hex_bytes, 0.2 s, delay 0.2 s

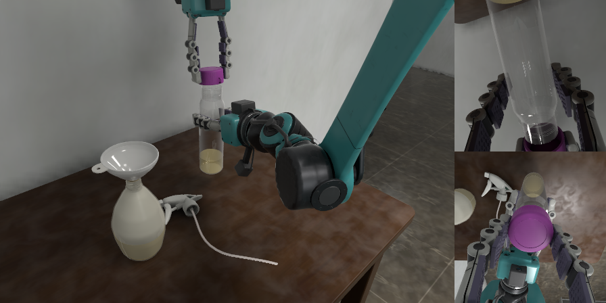R -26 237 696, 8 99 -14, 86 0 50, 51. L -22 336 690, -48 27 83, -86 0 -50, 53. Camera 524, 2 52 85, 100 -3 0

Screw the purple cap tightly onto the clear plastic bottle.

7FE7FB828800800800A308008008008008008009F6
